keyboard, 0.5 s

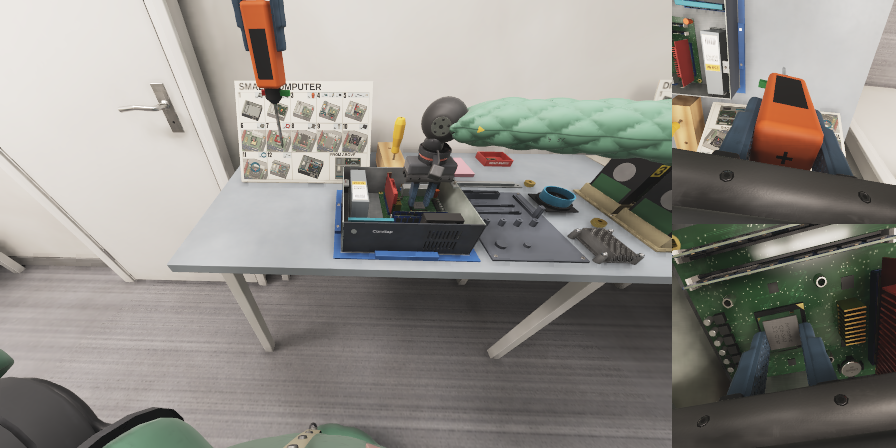R 225 359 494, 0 100 1, -100 0 2, 29. L -114 21 459, 1 100 0, -99 1 16, 42. Base. Camera 394, 0 67 75, 100 0 0

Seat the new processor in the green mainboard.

R> f2 k1 z6 L> x10
